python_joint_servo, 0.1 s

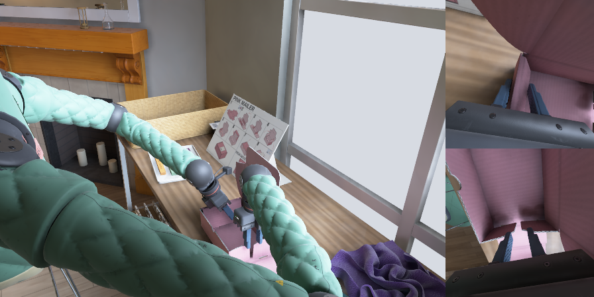R joints 64 46 -85 116 68 -86 -19, 646 -149 78, 1 0 -100, 100 -2 1, 31. L joints 56 39 -86 117 30 -77 78, 686 55 35, 50 -8 -86, -9 -100 4, 34. Torso joints 722. Base. Camera 157 -824 796, 44 78 -45, 87 -50 0
right.servo_j([1.122, 0.798, -1.477, 2.019, 1.180, -1.494, -0.335])
right.gripper.move(0.031)
left.servo_j([0.984, 0.674, -1.497, 2.038, 0.520, -1.336, 1.360])
left.gripper.move(0.034)
torso.move(0.722)
base.move(0.000, 0.000, 0.000)

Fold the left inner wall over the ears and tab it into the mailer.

right.servo_j([1.112, 0.795, -1.488, 2.008, 1.172, -1.491, -0.340])
right.gripper.move(0.037)
left.servo_j([0.987, 0.662, -1.504, 2.030, 0.509, -1.388, 1.371])
left.gripper.move(0.021)
torso.move(0.721)
base.move(0.000, 0.000, 0.001)
